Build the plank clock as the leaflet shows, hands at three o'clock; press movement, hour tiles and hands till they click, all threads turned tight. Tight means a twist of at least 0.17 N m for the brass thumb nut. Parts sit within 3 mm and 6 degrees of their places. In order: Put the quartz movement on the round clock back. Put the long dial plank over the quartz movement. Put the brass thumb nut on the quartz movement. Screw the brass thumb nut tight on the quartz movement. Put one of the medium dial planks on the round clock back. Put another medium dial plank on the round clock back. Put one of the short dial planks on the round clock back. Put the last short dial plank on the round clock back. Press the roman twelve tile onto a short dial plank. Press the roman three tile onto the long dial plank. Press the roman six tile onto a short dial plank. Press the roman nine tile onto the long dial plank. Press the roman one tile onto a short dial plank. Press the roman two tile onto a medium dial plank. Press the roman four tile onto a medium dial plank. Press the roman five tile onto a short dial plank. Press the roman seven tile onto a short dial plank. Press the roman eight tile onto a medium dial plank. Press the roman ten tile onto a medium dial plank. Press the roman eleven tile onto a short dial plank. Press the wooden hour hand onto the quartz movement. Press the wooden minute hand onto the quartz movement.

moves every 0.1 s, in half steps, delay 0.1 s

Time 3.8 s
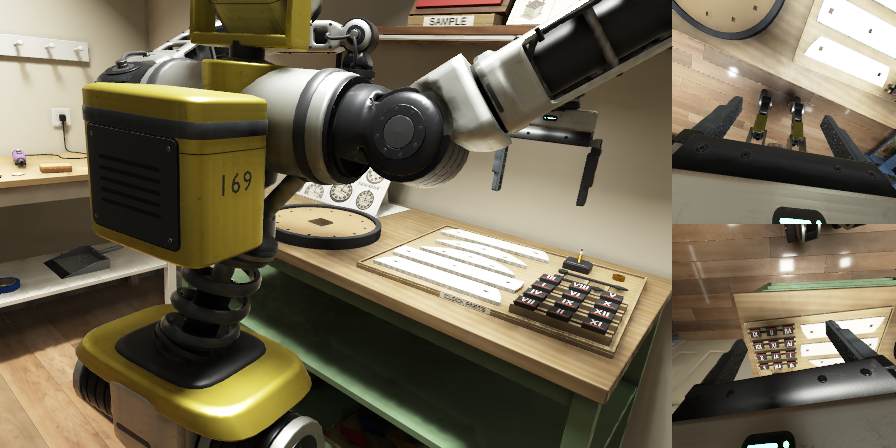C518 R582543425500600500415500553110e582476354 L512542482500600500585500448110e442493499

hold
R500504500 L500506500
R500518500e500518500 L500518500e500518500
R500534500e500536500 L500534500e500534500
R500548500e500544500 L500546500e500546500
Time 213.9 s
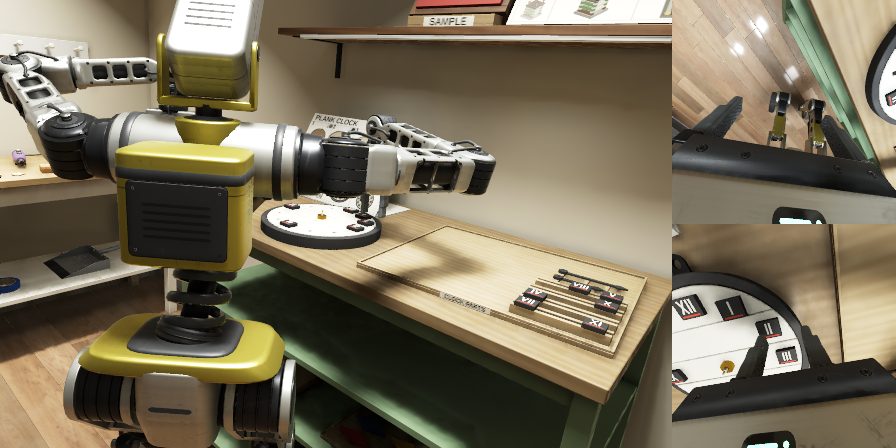C518 R536586539500600500573500432047e577544477 L413563525500600500600500500110e347519497

R566502413500498500500
R568502414500498500500
R568500414
R568500416498498500500
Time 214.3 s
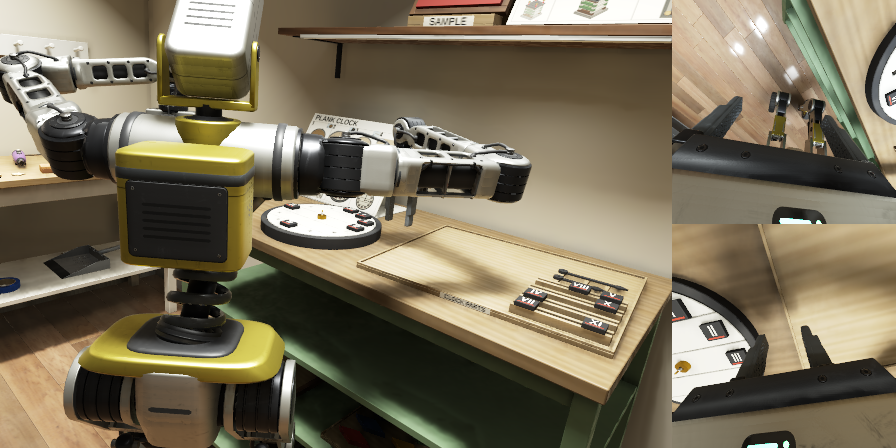C518 R551586521500600501574500433047e583541453 L413563525500600500600500500110e347519497

R566500415498496500500
R566500413e491488390
R568500414e481488390
R568500416500498502500e473488397
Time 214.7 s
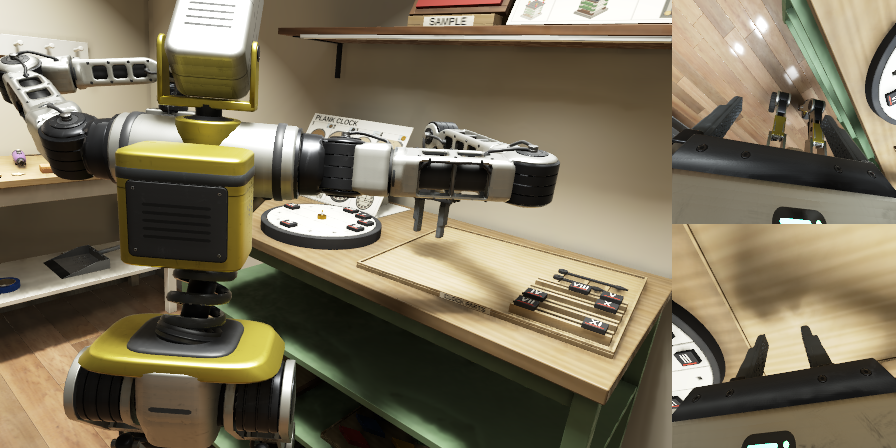C518 R567586500500600500575500434047e581538429 L413563525500600500600500500110e347519497

R568500414e466490402
R568500414500498500500e462492413
R568500414498498498500e460492423
R568498416498498498500e459496429
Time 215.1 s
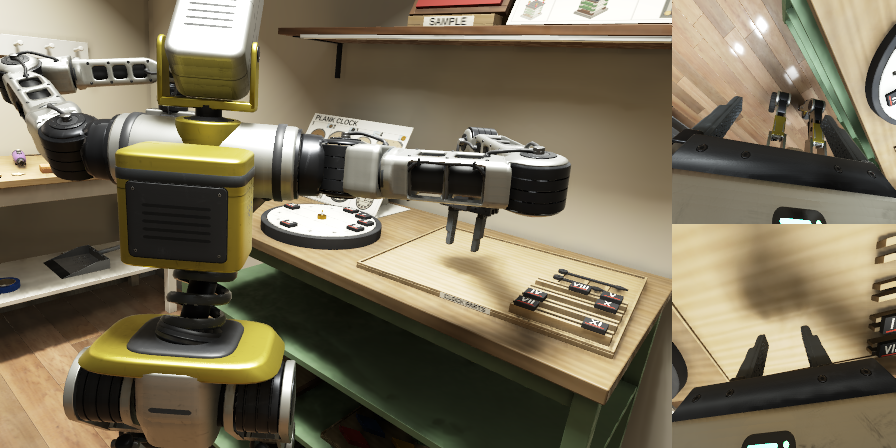C518 R582586481500600501576500436047e573536410 L413563525500600500600500500110e347519497

R566500415498498500500e459500437
R566500415500498500500e461500448
R565500417500498500500e465498459
R557500428e473500470
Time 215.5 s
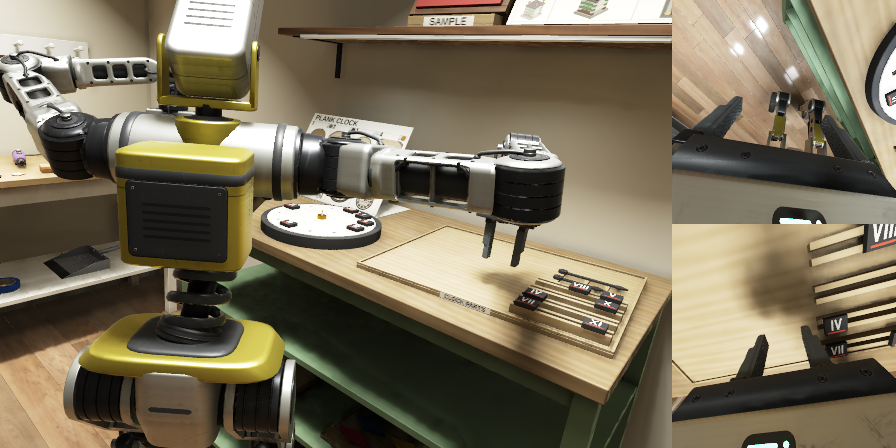C518 R594586465500600501577501437047e565535398 L413563525500600500600500500110e347519497

R547500440498498500500e482500480
R533506458e490504488
R519512477
R507514493
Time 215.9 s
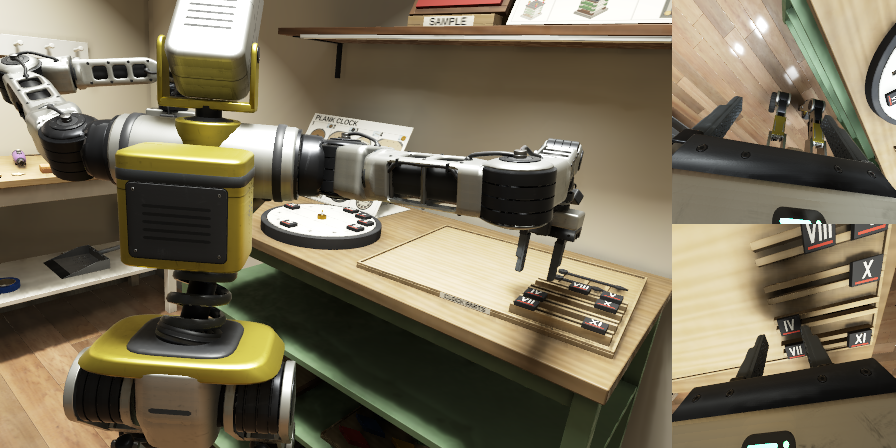C518 R603587454499600500578501437047e562536395 L413563525500600500600500500110e347518497

hold
hold
hold
R500500500
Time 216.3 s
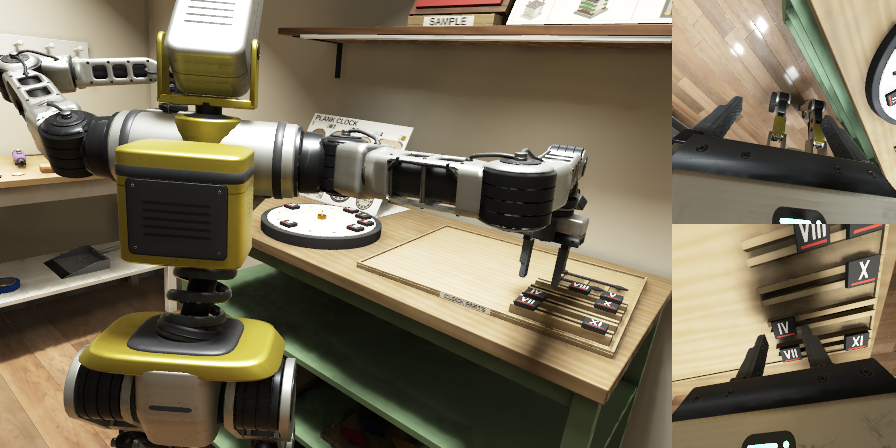C518 R604589454500600500578500437047e562536395 L413563525500600500600500500110e347519498

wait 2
R500508500
R500516500
R500526500
R498530498
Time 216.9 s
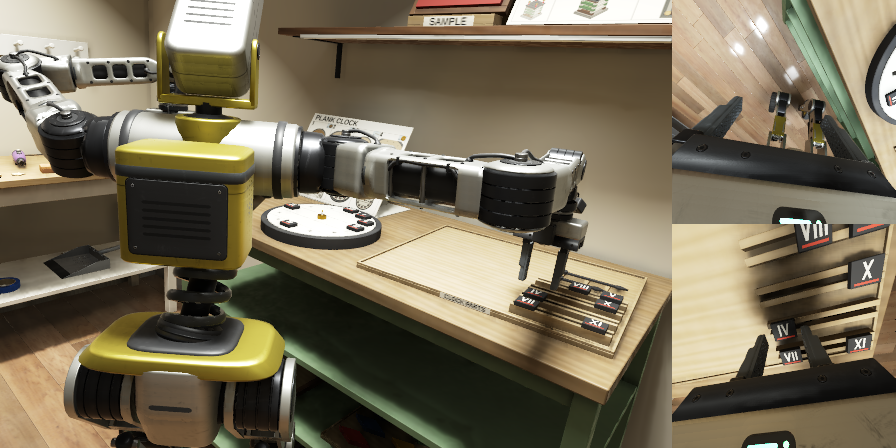C518 R604592454500600500578500437047e562537395 L413563525500600500600500500110e347519497

R500526498500498498500
R500516500
R500508500
R500502500
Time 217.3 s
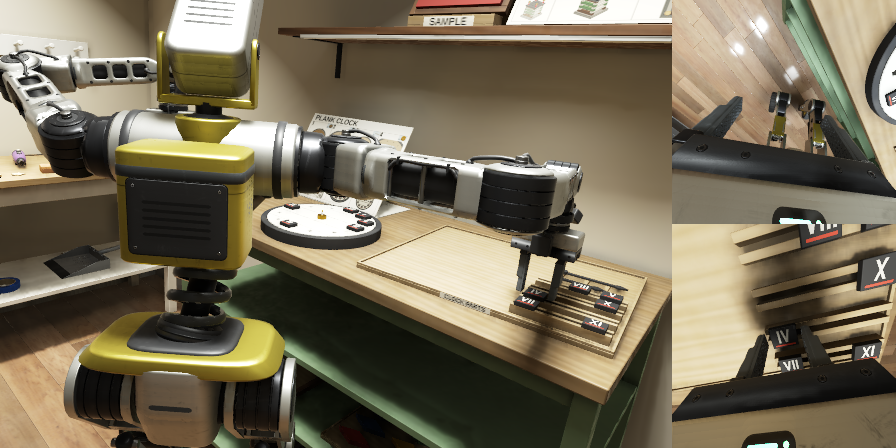C518 R603596453500600500579500438047e562538395 L413563525500600500600500500110e347519497

hold
R500500500500500500460
R500500500500500500460
R500500500500500500490
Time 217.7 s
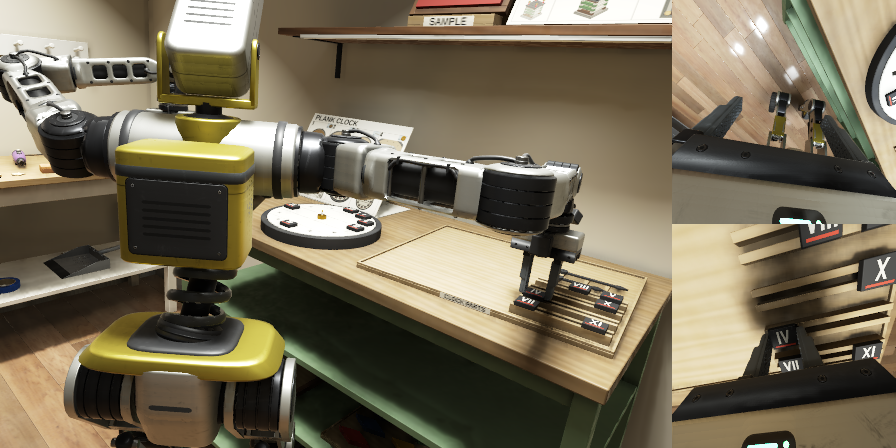C518 R603596453500600500579500438035e562538395 L413563525500600500600500500110e347519497

R500500500500500500490
R500500500500500500490
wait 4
R500486500
R498470502
R491448504e498490500
R483434513e503492505
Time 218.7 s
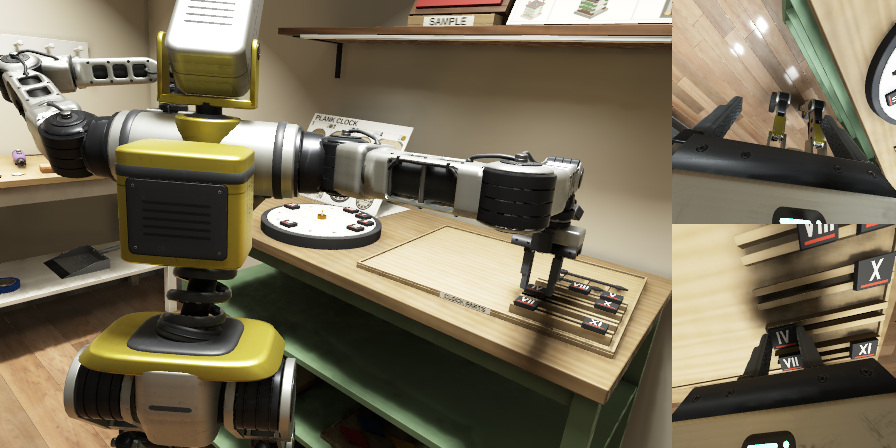C518 R603590454501600500578500438035e562536394 L413564525500600500600500500110e347519497

R457444534500502502500
R432466554
R421488562500502500500
R418496565
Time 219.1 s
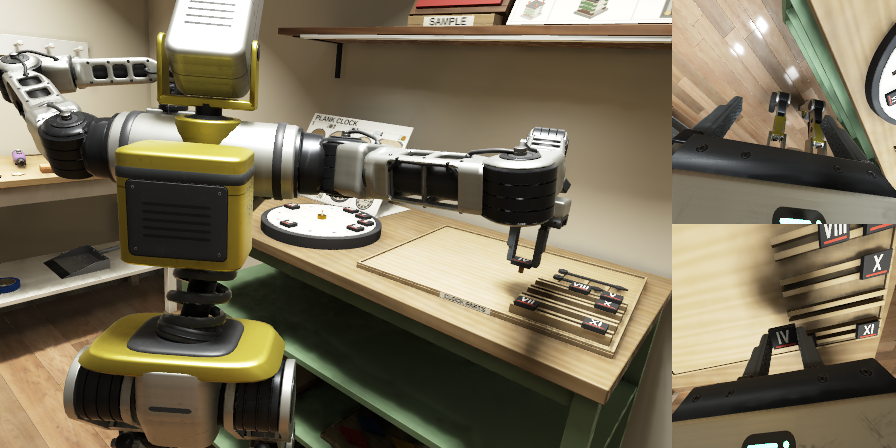C518 R593581462500600500578499437035e564534397 L413563525500600500600500500110e347519497

R416500565500502502500e528502532
R416502565500502502500e534504543
R415502567e539502552
R415500567502502500500e541502563
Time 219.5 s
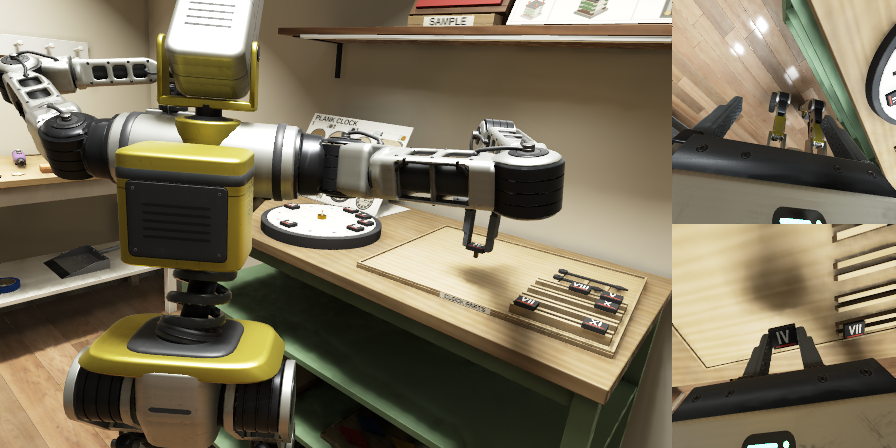C518 R575581476501600499577499436035e571534406 L413563525500600500600500500110e347519497

R416500565502504502500
R416500565
R418500565
R418500565500502500500
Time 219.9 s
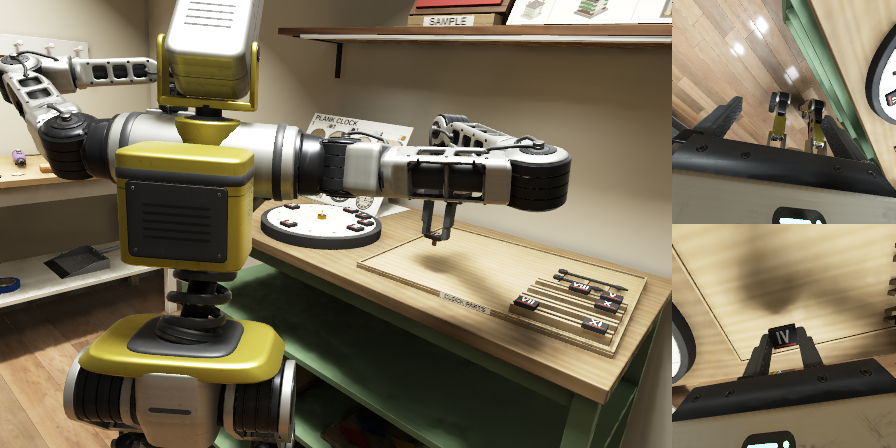C518 R554581491500600500576500435035e580535425 L413563525500600500600500500110e347519497

R416500565
R416502565500502500500
R416500565
R416500565502504502500
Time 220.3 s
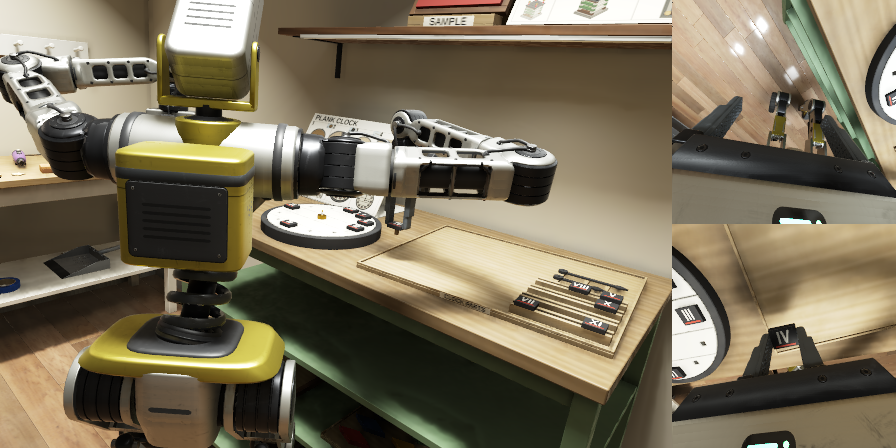C518 R538581504501600500575499434035e583541453 L413563525500600500600500500110e347519497

R415500567e474522629
R418500565500502500500
R420502564500502500500
R426506557
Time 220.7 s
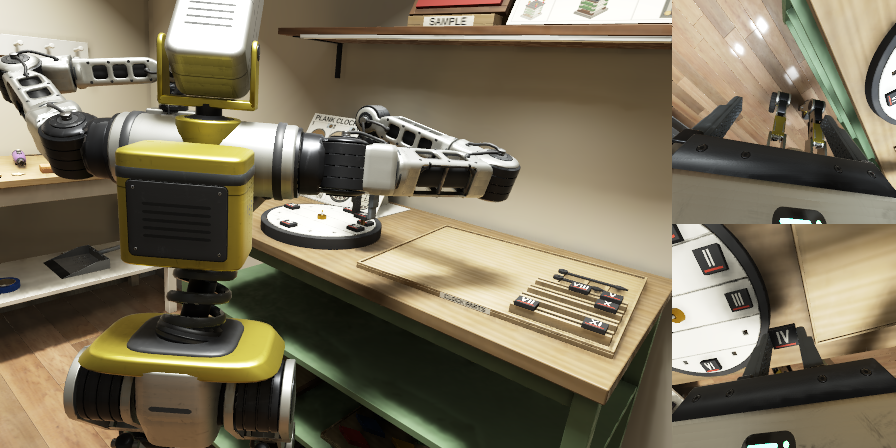C518 R520581518500600499574499432035e575545480 L413563525500600500600500500110e347519497

R442518544502502500500
R462532529
R481532515
R493522505
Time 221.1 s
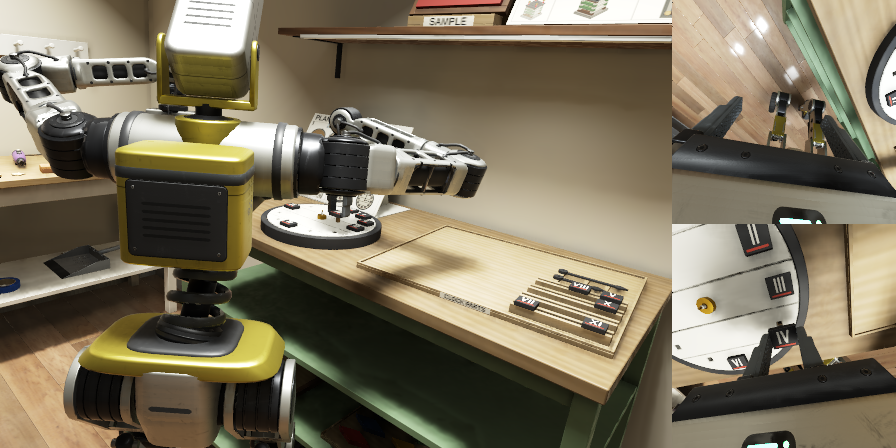C518 R509586526500600500573500431035e569549490 L413563525500600500600500500110e347519497

R500512500
hold
hold
hold
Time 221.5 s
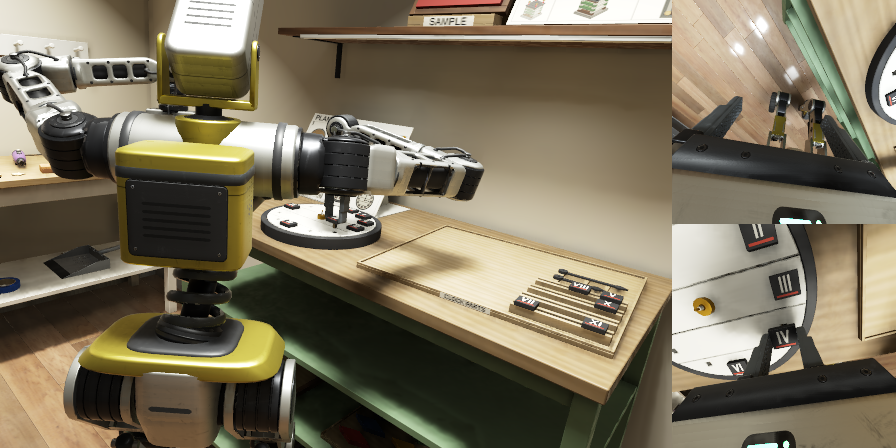C518 R509588526500600500573500432035e569549490 L413563525500600500600500500110e347519497

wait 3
R500508500
R500518500
R502526500
R502530500
R500530500
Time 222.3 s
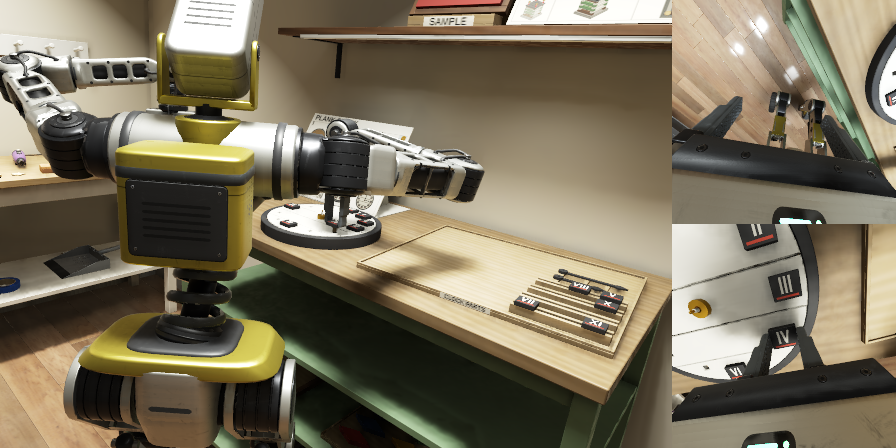C518 R509592526500600500573500431035e569551489 L413563525500600500600500500110e347519497

R500528500
R500526500
R500530500
hold
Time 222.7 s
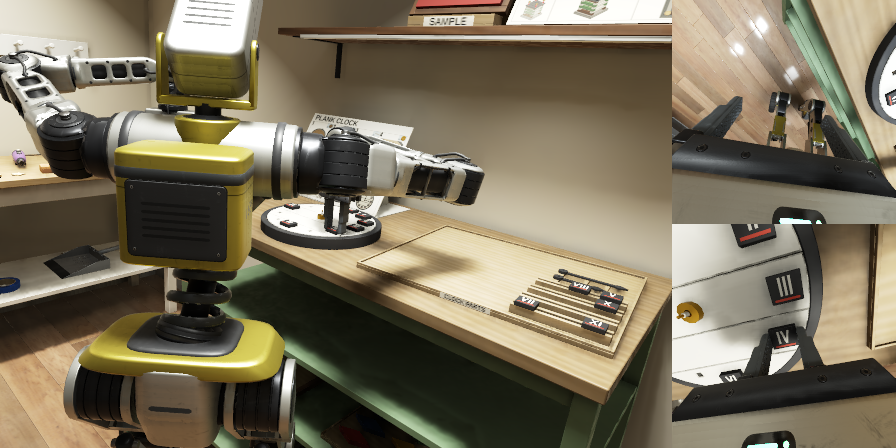C518 R509595526500600501573500431035e569552488 L413563524500600500600500500110e347519497

R500528500
R500520500
R500512500
R500506500
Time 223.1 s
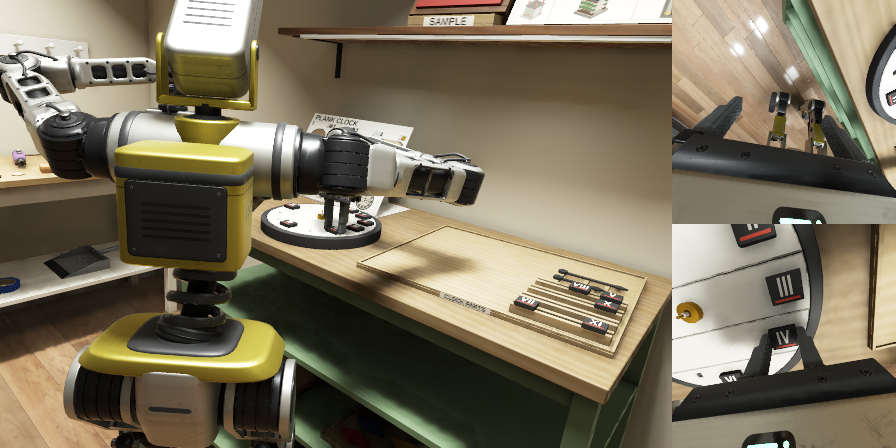C518 R509595526500600501573500431035e569552488 L413564525500600500600500500110e347519497

R500502500
R500500500
hold
hold
R500498500
R500496500
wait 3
R500496500498500502512
hold
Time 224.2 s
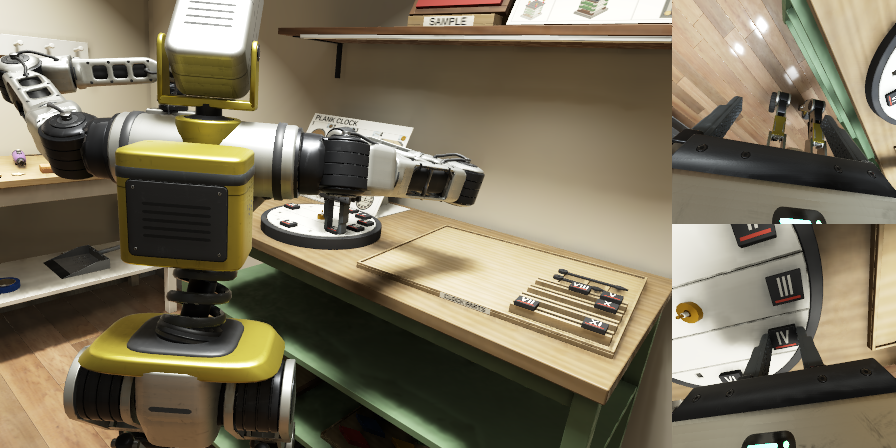C518 R509595526500600501573500432035e569552488 L413563525500600500600500500110e347519497

hold
hold
hold
hold
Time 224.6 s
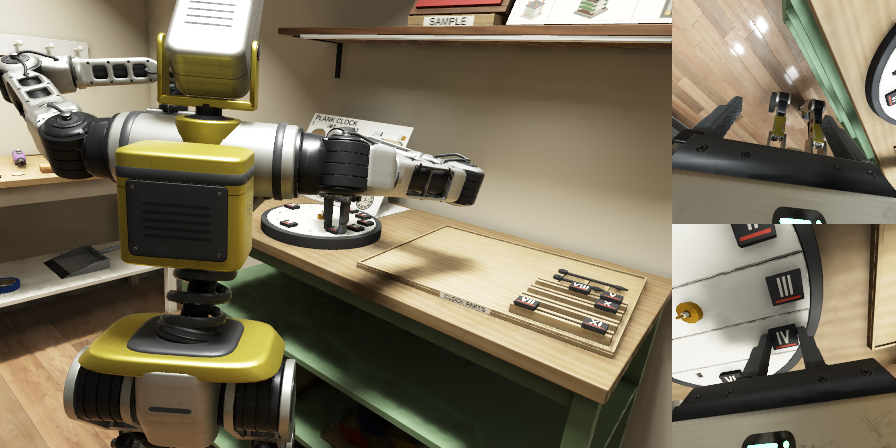C518 R509594526500600500573500432047e569552489 L413563525500600500600500500110e347519497

R500494500
R500480500
R514468491
R541462478500498500500
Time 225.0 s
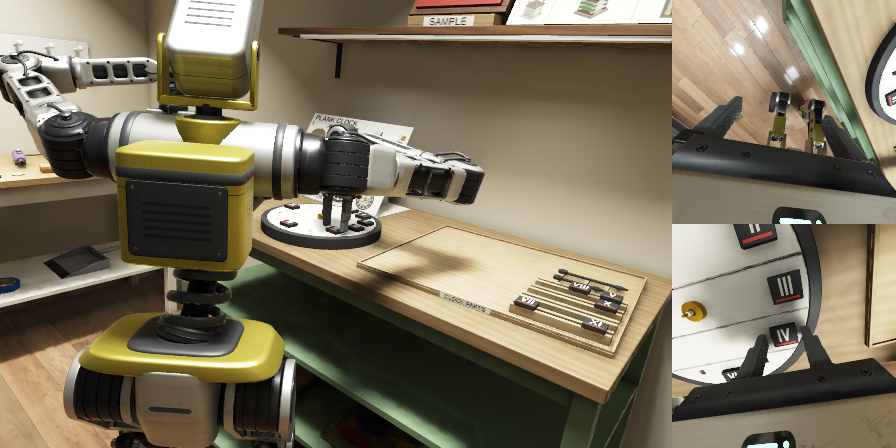C518 R510590526500600500573500432047e570550488 L413564525500600500600500500110e347519497

R569466463
R587484452
R596498448
R600500446500498500500
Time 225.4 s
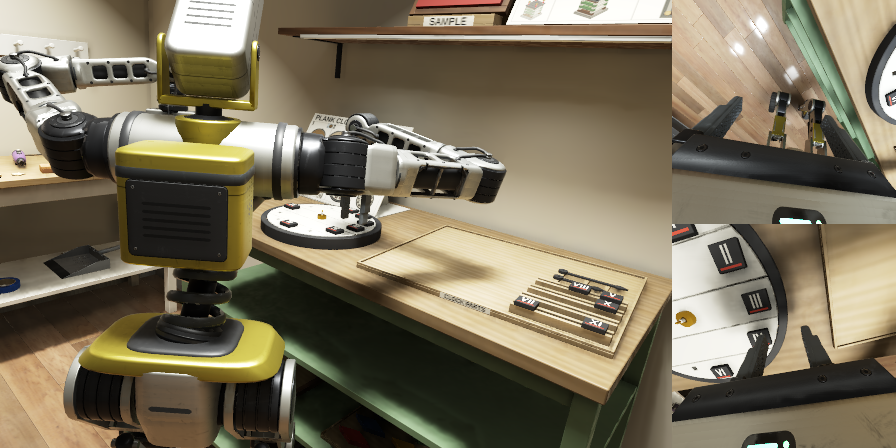C518 R525586518500600500573500432047e580545468 L413563525500600500600500500110e347519497

R600500446
R600500448500498498500
R600500446e501470382
R600500446498498500500
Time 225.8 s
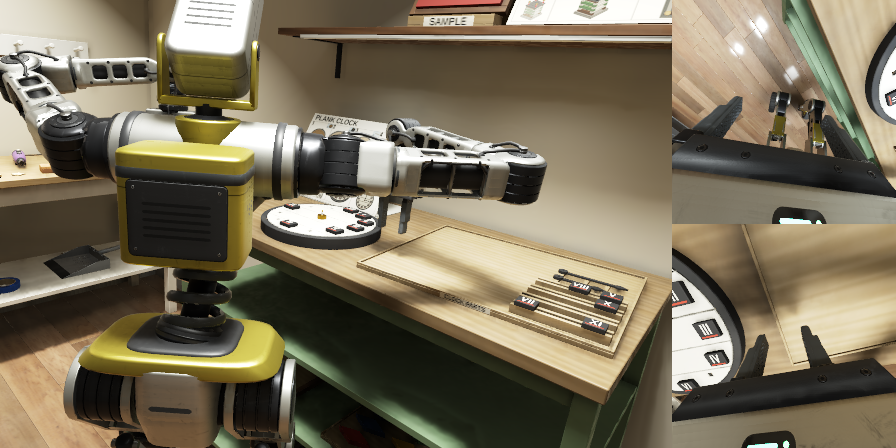C518 R546586507500600500574500433047e583538441 L413563525500600500600500500110e347519497

R600500446
R600500446500498500500
R600500446500498498500
R600500446
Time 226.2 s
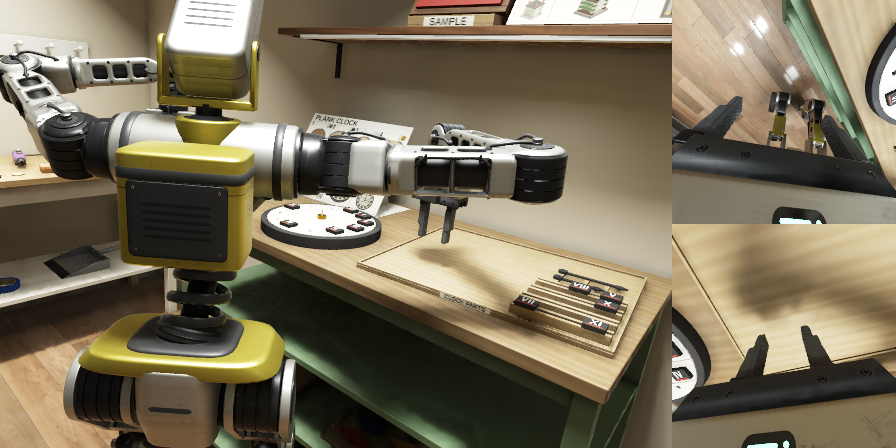C518 R568586495499600500575501434047e578533422 L413563525500600500600500500110e347519497

R600500448e478492449
R600500448500498500500e481498460
R600500446e484498468
R600500446498498498500e488498477
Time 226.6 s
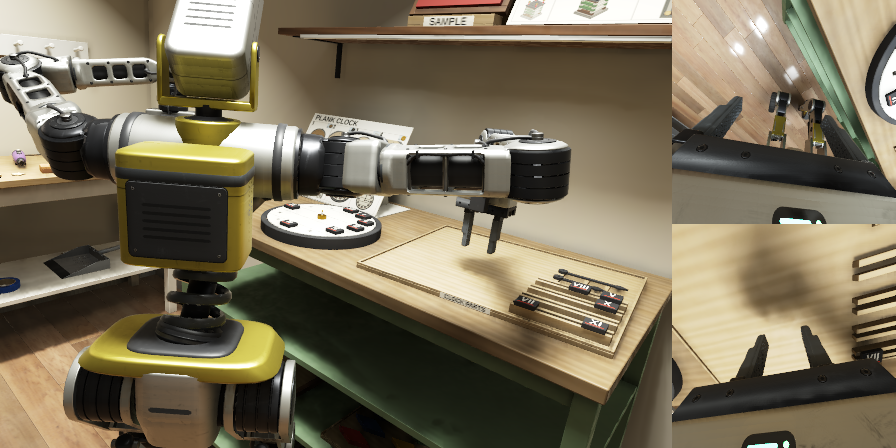C518 R590586484499600500576501435047e574531412 L413563525500600500600500500110e347519497

R598500446498498498500
R598500448
R600500446500498498500
R600500446e508506512
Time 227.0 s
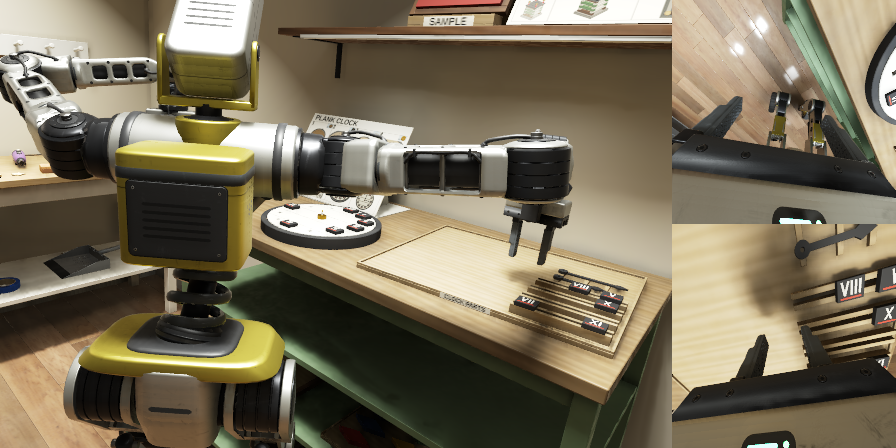C518 R611586472499600500577500436047e573531411 L413563525500600500600500500110e347519497

R598500448500498500500e512510521
R597500452e516508532
R588500456498498498500e517506536
R572500463e517506536
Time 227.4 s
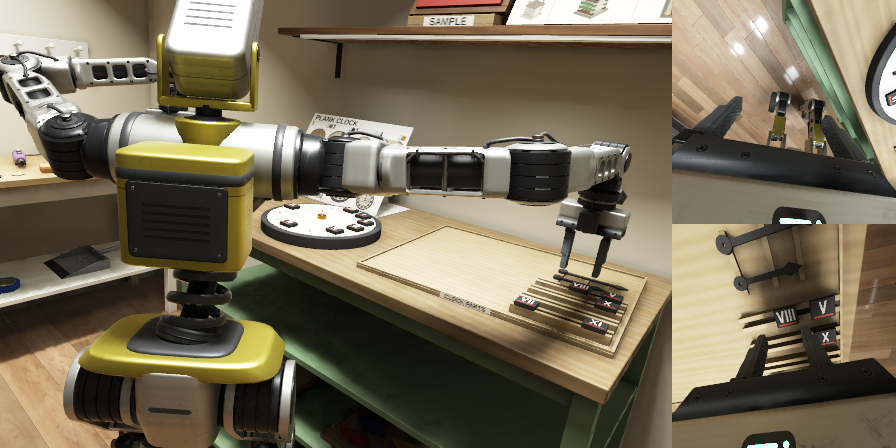C518 R634586460499600500577501437047e576533417 L413563525500600500600500500110e347519497

R550506475500498498500
R527512489
R513512498
hold
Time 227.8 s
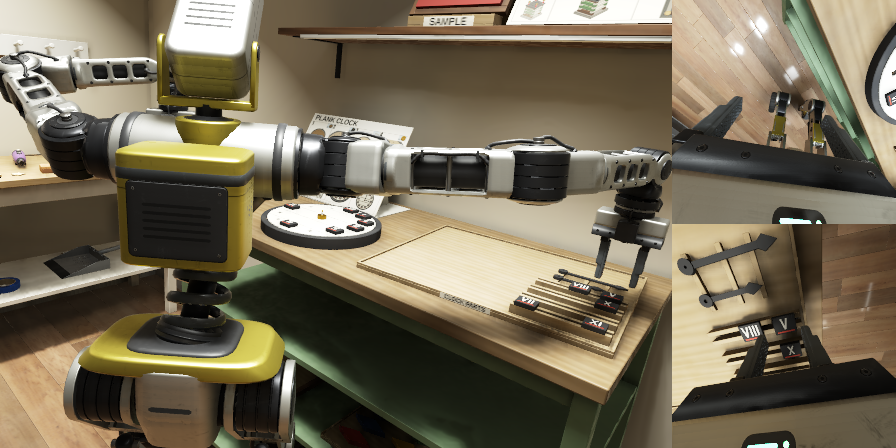C518 R641588456500600500578501437047e578534421 L413563525500600500600500500110e347519497

R500502502
hold
hold
hold
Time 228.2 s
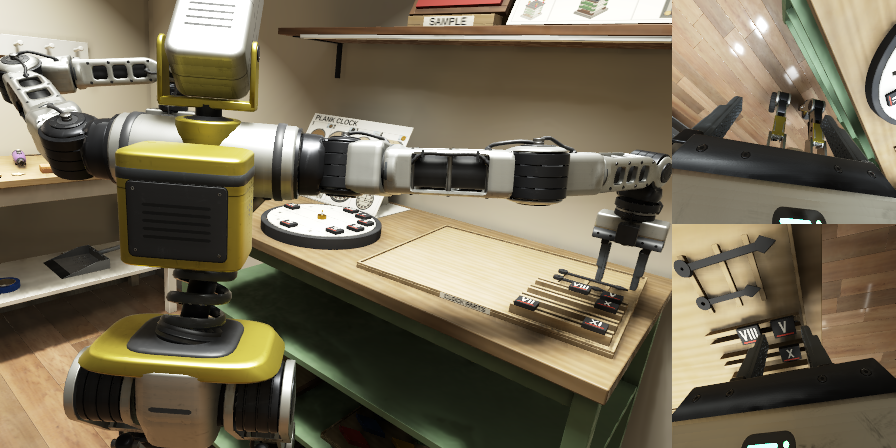C518 R642588456500600500578500437047e578534421 L413563525500600500600500500110e347519497

R500508500
R500518502
R500528502500498500500
R500532502
R500526502
